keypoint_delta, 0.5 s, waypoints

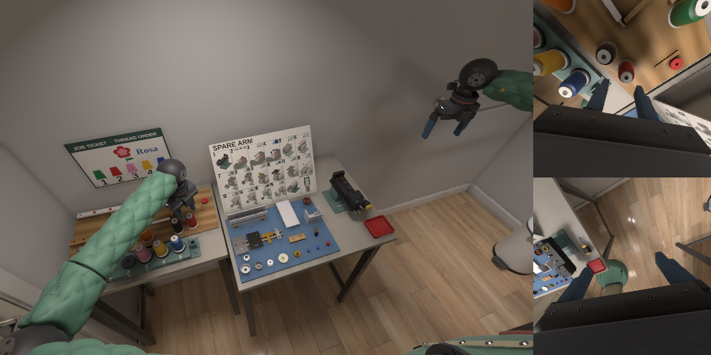R 612 533 717, 0 100 0, 99 0 13, 110. L -294 764 546, 0 100 0, 57 0 82, 44. Base. Camera 1722, 0 73 69, 100 0 0

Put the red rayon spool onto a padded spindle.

R501499498499500501499500501 L497508508500500502501500501 B500500500
